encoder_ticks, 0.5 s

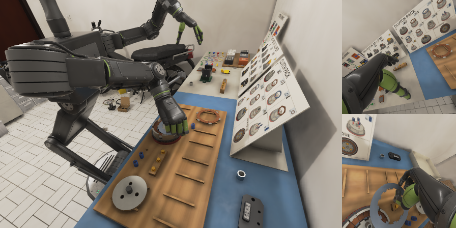R joints 107 29 -118 103 -116 88 -57, 531 -179 119, 6 -5 -100, 70 -71 8, 3, tips 18 33 106, 19 59 107, 7 44 70, -10 41 62, -22 40 56. L joints 91 59 -56 105 73 -97 40, 496 293 317, 0 0 -100, -100 0 0, 96, tips 15 12 123, 21 -106 124, 4 -106 125, -13 -107 122, -28 -104 102. Torso joints 376. Base. Camera 624 -566 505, -23 77 -60, 97 24 -7
3270,2373,710,3224,729,3054,1397,3,18,33,106,19,59,107,7,44,70,-10,41,62,-22,40,56,3088,2714,1409,3247,2884,945,2508,96,15,12,123,21,-106,124,4,-106,125,-13,-107,122,-28,-104,102,376,0,0,2048

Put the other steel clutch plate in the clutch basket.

3257,2252,736,3211,877,3218,1661,0,18,36,104,19,56,106,7,44,70,-10,41,61,-21,39,56,3089,2714,1410,3246,2885,944,2508,96,15,12,123,21,-106,124,4,-106,125,-13,-107,122,-28,-104,102,375,0,0,2048
